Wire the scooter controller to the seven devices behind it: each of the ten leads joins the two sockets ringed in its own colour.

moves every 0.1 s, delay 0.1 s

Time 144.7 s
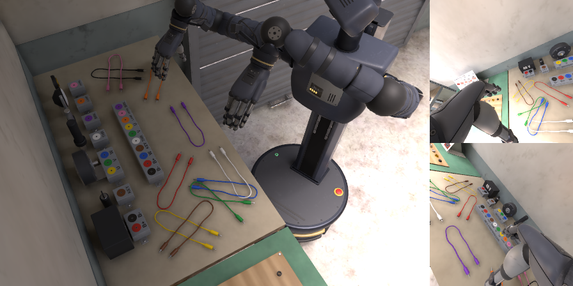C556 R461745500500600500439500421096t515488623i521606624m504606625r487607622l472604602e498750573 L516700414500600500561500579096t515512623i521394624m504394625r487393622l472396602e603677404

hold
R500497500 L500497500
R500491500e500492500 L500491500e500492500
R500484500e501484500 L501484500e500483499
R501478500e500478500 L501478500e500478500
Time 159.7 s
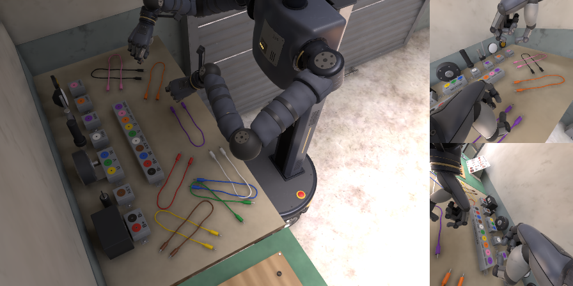C556 R431751514480595476480472406012t517528606i517566608m506544575r490540566l479539560e482754602 L467779498490591540597500525011t518472606i518435608m507457574r490460566l478461560e522737409

L506532505502480501500e503532521
L505526504501489501500e503522515
L503519503
L502511501
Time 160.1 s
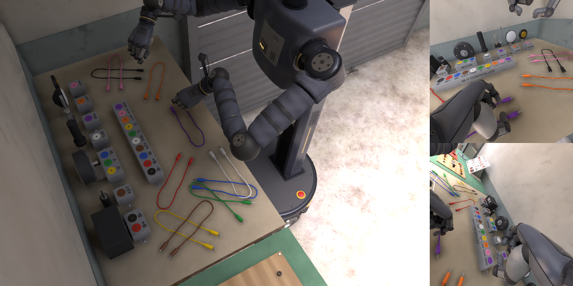C556 R431751514480595476480472406012t517528606i517566608m506544575r490540566l479539560e482754602 L469792500479590539588500547011t518472606i518435608m507457574r490460566l478461560e523747415

hold
hold
hold
L498506503
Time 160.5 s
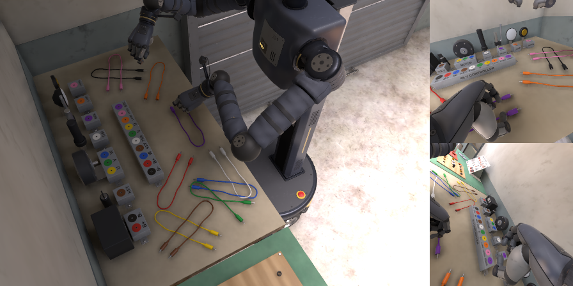C556 R431751514480595476480472406012t517528606i517566608m506544575r490540566l479539560e482754602 L469793500479590539588500547011t518472606i518435608m507457574r490460566l478461560e523748415

L496513506500499500500
L495519508
L495522508e499508512
L497521506
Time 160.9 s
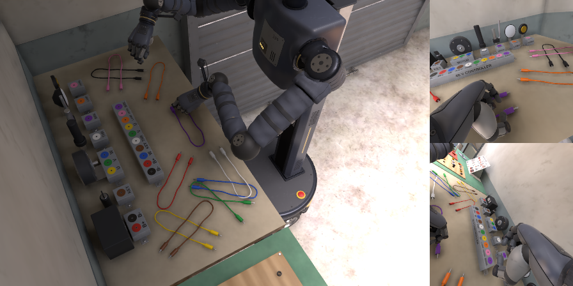C556 R431751514480595476480472406012t517528606i517566608m506544575r490540566l479539560e482754602 L467801503479590539588500548011t518472606i518435608m507457574r490460566l478461560e523751420

L499517503
L500512501
L500507500
L500504499
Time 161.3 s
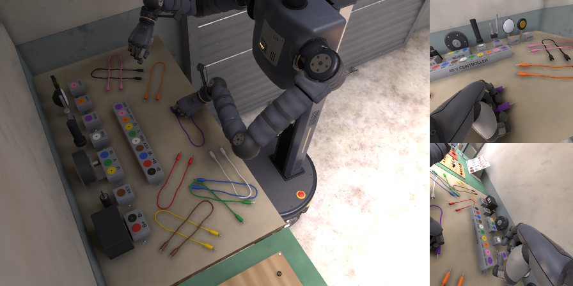C556 R431751514480595476480472406012t517528606i517566608m506544575r490540566l479539560e482754602 L466806504479590539588500547011t518472606i518435607m507457574r490460566l478461560e524754421

hold
Lt499500501
hold
L500503500t499496501i499503501
L500502500t499495501i500504501
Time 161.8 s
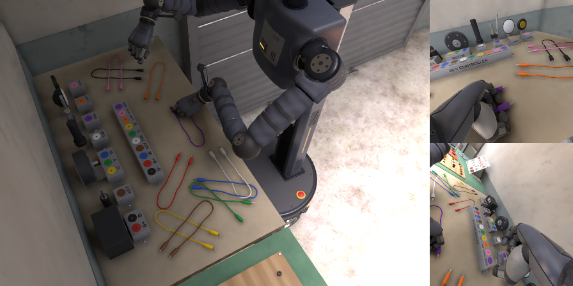C556 R431751514480595476480472406012t517528606i517566608m506544575r490540566l479539560e482754602 L466806504479590539588500547011t518472606i518435607m507457574r490460566l478461560e524754421

L500501499i500505500
L500501499i501505500
Li501505500
L500500499t500498500i501505500
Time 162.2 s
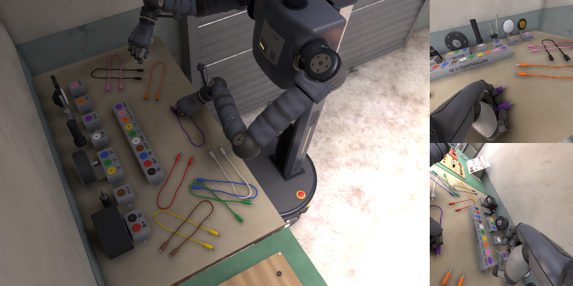C556 R431751514480595476480472406012t517528606i517566608m506544575r490540566l479539560e482754602 L467806504479590539588500547004t518467607i518439608m507457574r490460566l478461560e524754421

Lt500497500i500501500
Lt500499498i500502498m500500499l501500499
Lt500497497i501505497m500500497r500500497l501500497
L499501500t500495496i501507496
